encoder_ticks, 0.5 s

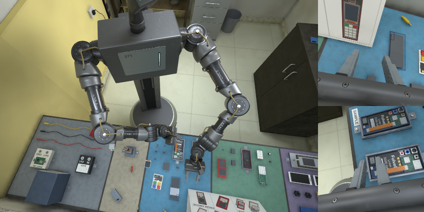R joints 63 3 -107 86 -28 -27 -98, 449 147 65, 20 59 -79, 95 -32 0, 20. L joints 71 27 -112 77 -12 -30 -74, 692 164 81, 68 -23 -70, -32 -95 0, 49. Torso joints 857. Base. Camera 644 2 1113, -40 5 -91, 17 98 -3
2770,2078,835,3030,1732,1744,935,20,2851,2352,769,2927,1917,1706,1208,49,857,0,0,2048

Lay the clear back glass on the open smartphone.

2786,2274,818,3291,1759,1668,915,20,2813,2227,782,2852,1903,1651,1239,67,857,0,0,2048
